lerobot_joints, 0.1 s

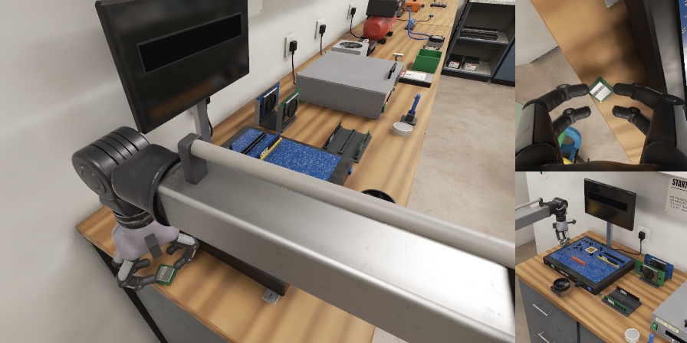R joints -3 236 264 0 -90 118, 1031 55 24, 1 0 -100, -42 -91 -1, 30, tips 18 -23 130, 18 23 131, -18 23 131, -18 -23 130. Torso joints 790. Camera 745 184 476, 40 -65 -65, -85 -52 -1
{"j1.pos": -3.2, "j2.pos": 236.3, "j3.pos": 264.4, "j4.pos": 0.1, "j5.pos": -89.6, "j6.pos": 117.7, "grip.pos": 24, "thumb_x.pos": 18.5, "thumb_y.pos": -23.0, "thumb_z.pos": 130.5, "index_x.pos": 18.4, "index_y.pos": 23.3, "index_z.pos": 130.8, "middle_x.pos": -18.4, "middle_y.pos": 23.4, "middle_z.pos": 130.9, "ring_x.pos": -18.4, "ring_y.pos": -23.1, "ring_z.pos": 130.5, "t1.pos": 790.3}

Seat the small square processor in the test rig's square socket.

{"j1.pos": -3.2, "j2.pos": 236.3, "j3.pos": 264.3, "j4.pos": 0.1, "j5.pos": -89.6, "j6.pos": 117.7, "grip.pos": 24, "thumb_x.pos": 18.5, "thumb_y.pos": -23.1, "thumb_z.pos": 131.0, "index_x.pos": 18.4, "index_y.pos": 23.0, "index_z.pos": 130.7, "middle_x.pos": -18.4, "middle_y.pos": 23.5, "middle_z.pos": 130.8, "ring_x.pos": -18.4, "ring_y.pos": -23.6, "ring_z.pos": 130.5, "t1.pos": 768.6}
